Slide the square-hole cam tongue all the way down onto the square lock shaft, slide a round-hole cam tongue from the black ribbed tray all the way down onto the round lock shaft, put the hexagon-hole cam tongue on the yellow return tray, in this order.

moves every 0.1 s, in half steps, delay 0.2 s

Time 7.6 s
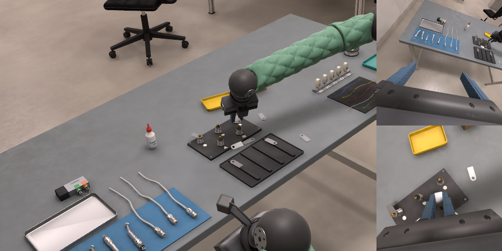C535 R511758625489589545597500524017e635691643 L494696431455566560577495564110e553716291

R504498499
R504496499
hold
hold
R502500500
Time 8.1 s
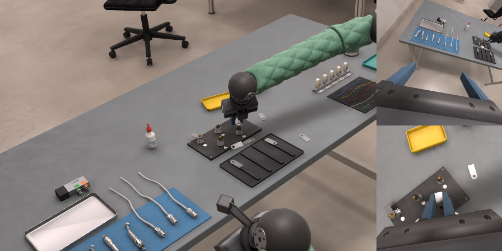C535 R511760624489589545597500524017e635693643 L494696431455566560577495564110e553717291

R502502500
R502504500
R504504499
R504504499
R504504499
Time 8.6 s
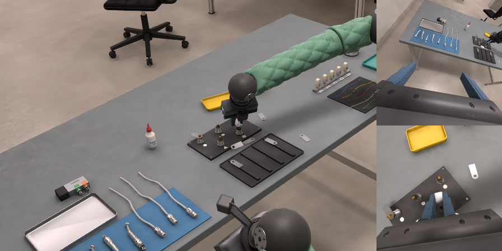C535 R511761624489589545597500524017e634693643 L494696431455566560577495564110e553717291

R502506500
R502508500
R502508500
R502506500
hold
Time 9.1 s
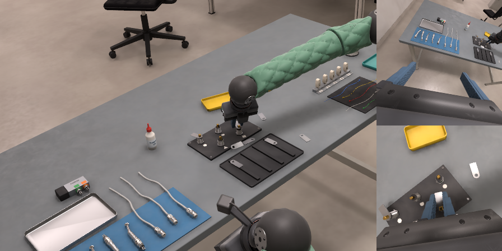C535 R511763624489589545597500524017e634694643 L494696431455566560577495564110e553717291

hold
R502500500500500500514
hold
hold
hold
R504494497
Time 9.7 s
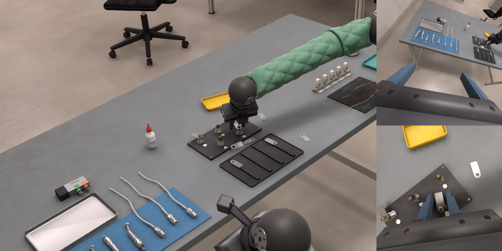C535 R511764625490589545597500524031e634694643 L494696431455566560577495564110e553717291

hold
hold
hold
R504488497
R503478495
R505468495
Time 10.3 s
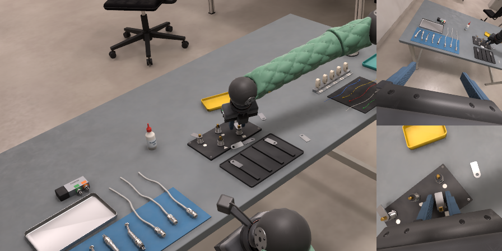C535 R511764624489589545597500524031e634694643 L494696431455566560577495564110e553717291

R510462496
R521456503500498500500
R532456509
R548460520500498500500
R560468528498496500500
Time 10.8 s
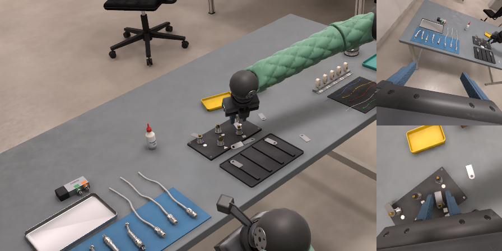C535 R513757624489589544597500524031e636689642 L494696431455566560577495564110e553717291

R569482537
R570498541498496500500
R564510540
R553514536498498500500
R537514526
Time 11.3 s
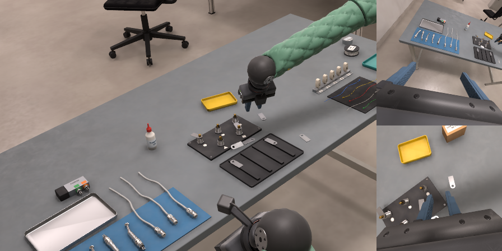C535 R527752632488589543596500527031e651663636 L494696430455566560577495564110e553717291

R525514518500498498500
R512512508
R505506503500500500500
R502500500
hold
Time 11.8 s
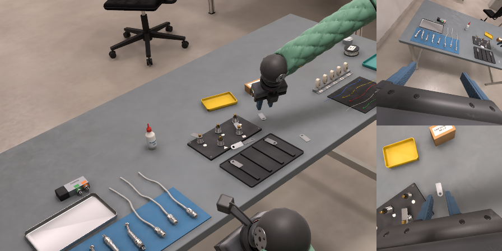C535 R536756638488590542596500529031e658656633 L494696431455566560577495564110e553717291

hold
R502496498
hold
R500498498
hold
R502496498
hold
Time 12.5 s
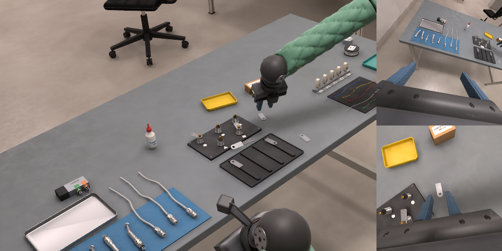C535 R536757639487590542596500528031e658657634 L494696431455566560577495564110e553717291

hold
R500506500
R499518504
R497534509500502500500
R498542513
R498542513
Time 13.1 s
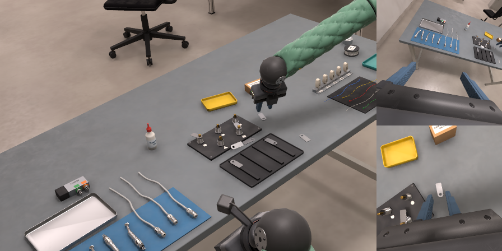C535 R536758639487590542596500528031e657658634 L494696431455566560577495564110e553717291

R500534510
R499520504
R500508500
hold
R502502500
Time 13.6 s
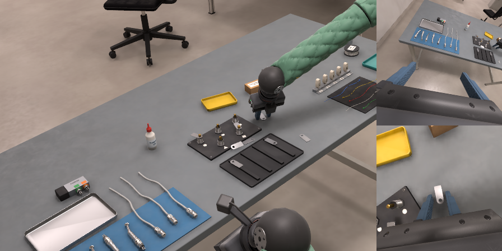C535 R535769642488590542596500527031e653662636 L494696431455566560577495564110e553717291

R502502500500500500469
L502498500
hold
hold
R502502500
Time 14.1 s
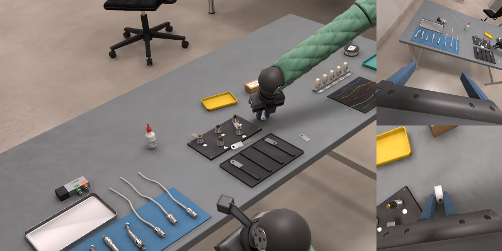C535 R534769642488590543596500528017e653663636 L494696431455566560577495564110e553717291

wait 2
R502494500
R502482500
R502464500
R499446496500498500500 L503496495
R489436494500494500500
R479436494500490500500
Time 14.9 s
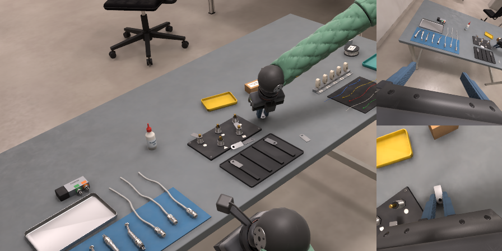C535 R534766642488590542596500527017e654661636 L493697431455566560577495564110e553717291

R466440494500484500500
R454450492500478500500
R441468488500474502500
R434486485500470502500
R434502485500470502500
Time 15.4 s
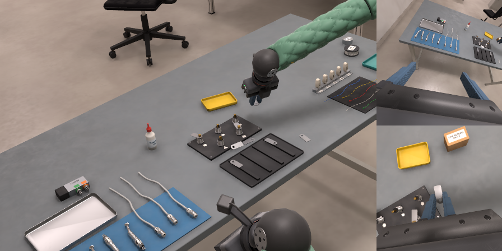C535 R529753641484590541593500536017e655660635 L494696431455566560577495564110e553717291

R445514487500472500500
R456518489500478500500
R468520491500484502500
R483518495500492502500
R493514497
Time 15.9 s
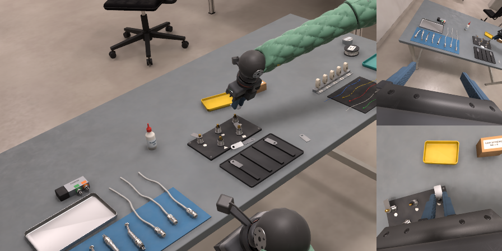C535 R512753638474590535580500560017e647672639 L494696431455566560577495564110e553717291

R499508496500498500500
R502502498
hold
hold
hold
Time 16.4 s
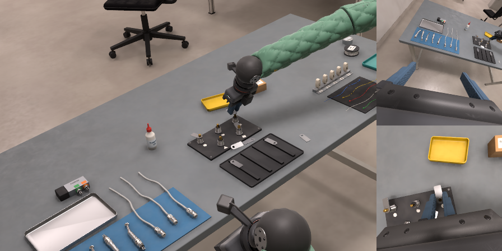C535 R509757637472590534578500563017e645675640 L494696431455566560577495564110e553717291

hold
hold
R504496499
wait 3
R502500498
R504502497
R504504499
R502502500
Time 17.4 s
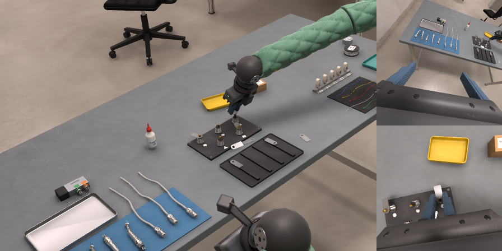C535 R509758637472590534578500563017e645675640 L494696431455566560577495564110e553717291

R502502500
R502502500
R504502499
hold
hold
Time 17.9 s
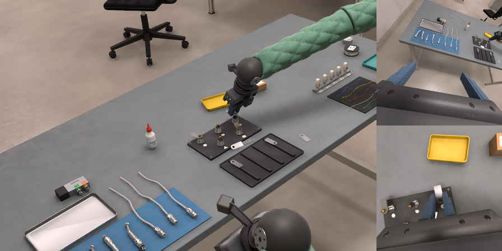C535 R509759637472590534578500563017e645675640 L494696431455566560577495564110e553717291

hold
R502500500
R502506500
R502508500
R502506500
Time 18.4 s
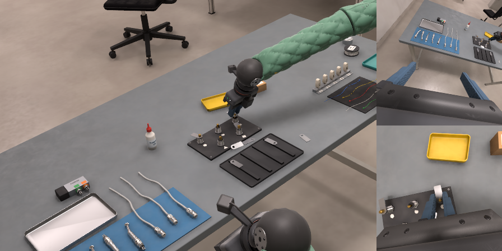C535 R509760637472590534578500563017e644675640 L494696431455566560577495564110e553717291

hold
hold
R504500499500500500514
hold
hold
hold
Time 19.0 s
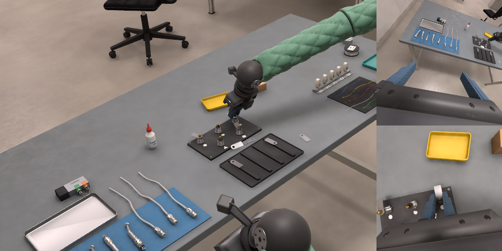C535 R509761637472590534578500563017e644676640 L494696431455566560577495564110e553717291

R502496498
hold
hold
hold
R504488497
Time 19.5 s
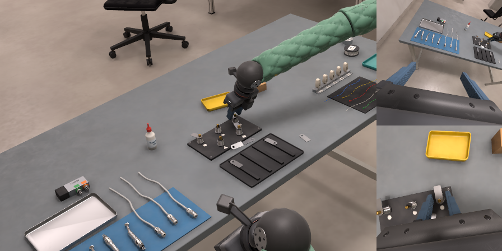C535 R509762637472590534578500563031e644676640 L494696431455566560577495564110e553717291

R503480495
R498468488
R491460481500498500500
R477454472498494498500
R465454463497492496500
R451456450497490496500
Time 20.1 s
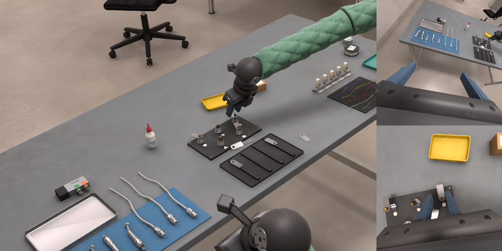C535 R509758636472590534578500563031e644676640 L494696431455566560577495564110e553717291

R439462443495490497500
R440476447495490497500
R445488455497490496500
R448494456497492496500e403672480
R445498455497492496500e400650471
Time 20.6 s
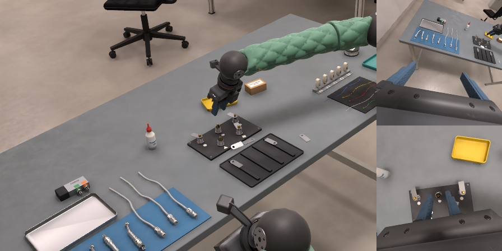C535 R495747624473592528572500570031e632700643 L493696431455566560577495564110e553717291

R445504453497490496500
R455508461497492496500
R467508471498494498500
R481506485 L504496499
R493504493
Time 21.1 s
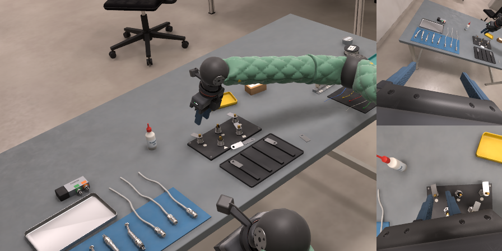C535 R481748613474594523566500575031e611731638 L493697431455566560577495564110e553717291

hold
R502500498500500500500
hold
L502498498
R502498500
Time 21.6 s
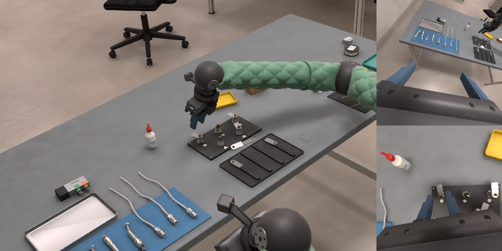C535 R478750611474594522565500576031e608734636 L494696431455566560577495564110e553717291

R500506502
R497516505
R493532507
R491542508
R493544507
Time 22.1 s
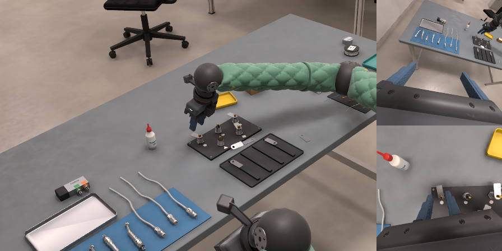C535 R477753612474594522565500576031e608735636 L494696431455566560577495564110e553717291

R495534507500502500500
R499520504
R500508500
hold
hold
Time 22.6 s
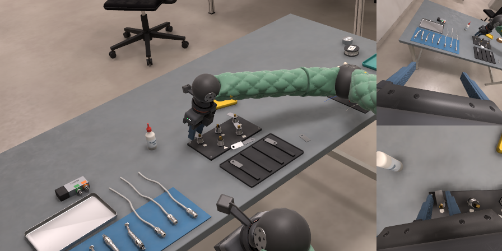C535 R475763614475594522566500575031e608737635 L494696431455566560577495564110e553717291

R502496500500500500469
hold
hold
hold
hold
hold
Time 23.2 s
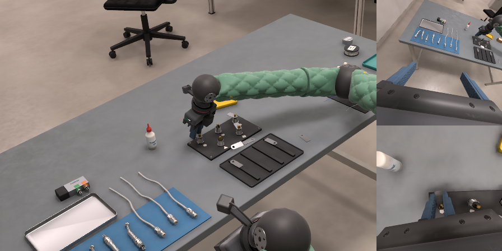C535 R475763614475594522566500575017e608737635 L494696431455566560577495564110e553717291

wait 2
R502492498503500504500
R502488498
R504478499505500505500
R504470501505500505500
R506462511505500507500
R510460523508500509500
R517458538508500509500
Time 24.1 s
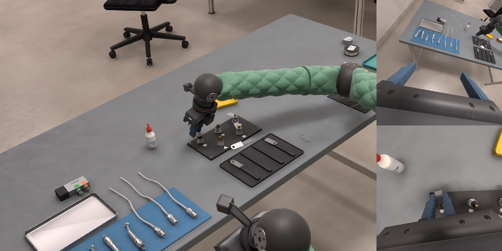C535 R475760614472593525566500575017e609736636 L494696431455566560577495564110e553717291

R521460551508500509500
R526464571505500507500
R530470582505500507500
R533478596508500509500
R536488601508500509500
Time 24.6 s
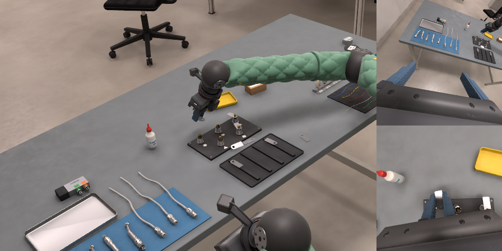C535 R479751625465589530566500575017e619724640 L494696431455566560577495564110e553717291

R538492605508500509500
R538496601506500509500
R535504597506500509500
R532514590505498507500
R529520576507500505500
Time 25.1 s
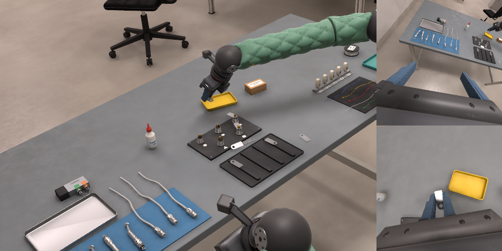C535 R487749649460584536566500575017e636689642 L494696431455566560577495564110e553717290

R523518561505500505500
R518518544
R513514530503500504500
R509514515
R505510505
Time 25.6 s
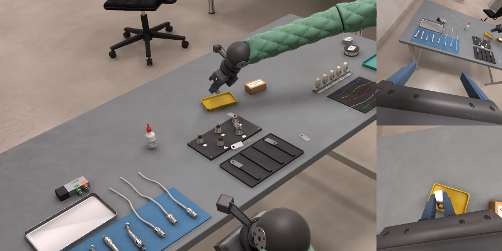C535 R493753670455580539565500576017e641678641 L494696431455566560577495563110e553717291

hold
R502498498
hold
hold
hold
hold
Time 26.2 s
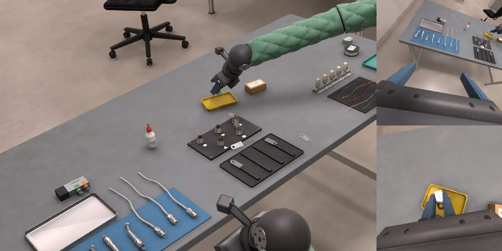C535 R495757673454580540566500576017e642678641 L494696431455566560577495564110e553717291

hold
R502494498
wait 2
R502496498
hold
R504500499
R504504499
R506514499
R508528499
R508534501
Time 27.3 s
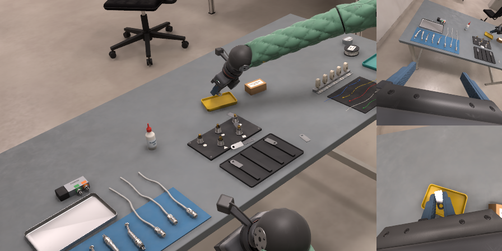C535 R495758673454580540566500576017e641678641 L494696431455566560577495564110e553717291

R508534501
R506524501
R506512499
R504500499500500500514
hold
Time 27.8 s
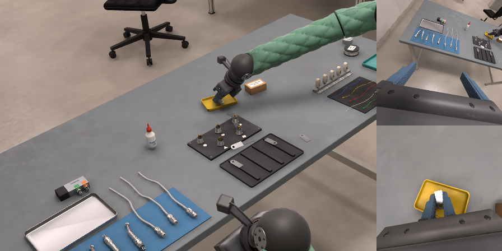C535 R496766673454580539565500576017e641680641 L494696431455566560577495564110e553717291

R502496498
hold
hold
hold
hold
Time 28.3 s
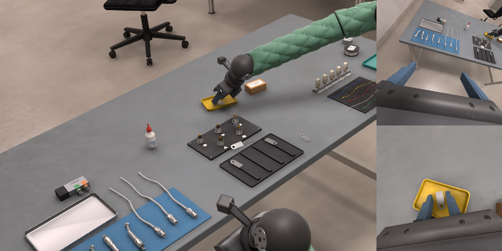C535 R496767673454580539565500576031e640680641 L494696431455566560577495564110e553717291

hold
R504488497
R505480495
R511466492
R518452487
R525438479
R532428472
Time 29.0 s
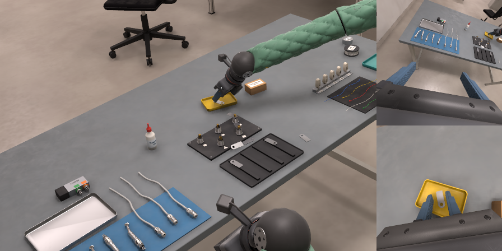C535 R497763672454580540566500576031e642678641 L494696431455566560577495564110e553717291

R537422467
R537426467
R533438470
R530452474
R523464480
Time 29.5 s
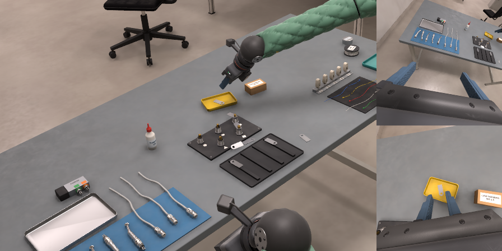C535 R505745665454579540566500576031e650663636 L494696431455566560577495564110e553717291

R516476487
R509488492
hold
hold
hold
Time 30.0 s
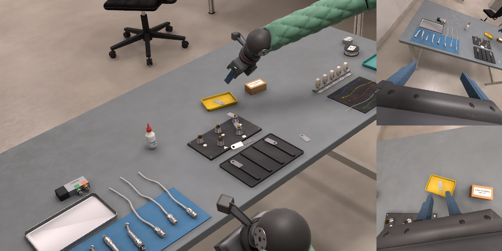C535 R509740662454580539566500576031e655656633 L494696431455566560577495564110e553717291

hold
hold
hold
hold
hold
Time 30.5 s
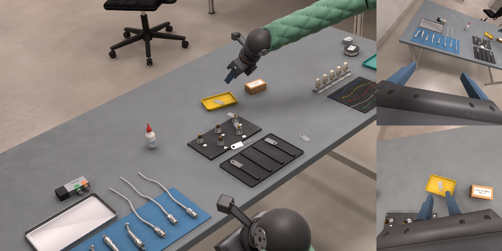C535 R509740662454580539566500576031e655656633 L494696431455566560577495564110e553717291

hold
hold
hold
hold
hold
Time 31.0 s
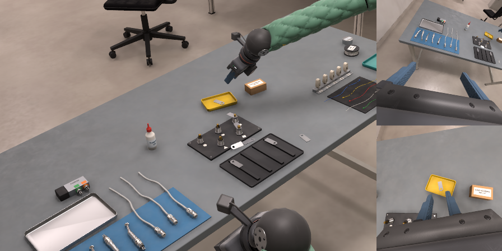C535 R509740662454580539566500576031e655656633 L494696431455566560577495564110e553717291

done
